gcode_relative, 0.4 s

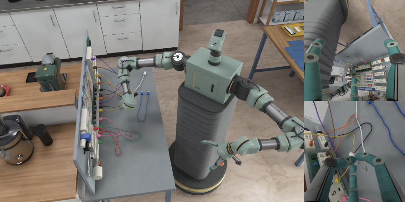R 298 -504 134, -37 -60 -71, 40 58 -71, 6, tips 0 -5 142, 13 4 145, -14 4 144. L 383 230 286, -2 -53 -85, 88 39 -27, 142, tips 0 82 147, 71 -41 147, -71 -41 147. Base. Camera 1109 422 1491, -52 -43 -74, -61 80 -4

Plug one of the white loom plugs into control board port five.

T1 G91 G1 X30.6 Y-14.9 Z-6.0 A-1.3 B0.9 C16.4 S18.9
T1 M100 (thumb) 0.0 -1.1 1.1
